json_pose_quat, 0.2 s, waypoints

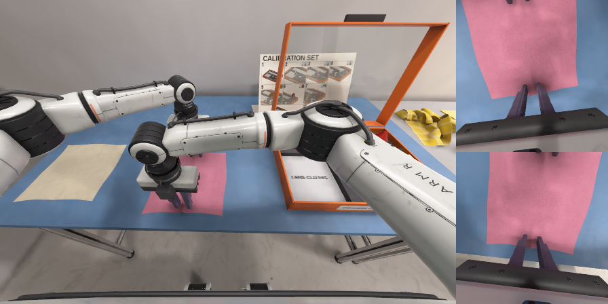R 344 136 13, 0 0 -100, -4 -100 0, 26. L 550 125 13, 0 0 -100, 4 100 0, 25. Base. Head 0 48. Camera 149 0 464, 67 0 -74, 0 -100 0
{"right": {"position": [0.344, 0.136, 0.013], "rotation": [0.000, -1.000, 0.021, 0.000], "gripper": 0.026}, "left": {"position": [0.550, 0.125, 0.013], "rotation": [0.001, 0.022, 1.000, 0.001], "gripper": 0.025}, "base": [0.000, 0.000, 0.000], "head": [-0.001, 0.836]}

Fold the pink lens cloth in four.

{"right": {"position": [0.344, 0.136, 0.012], "gripper": 0.020}, "left": {"position": [0.550, 0.126, 0.013], "rotation": [0.000, 0.022, 1.000, 0.002], "gripper": 0.020}}
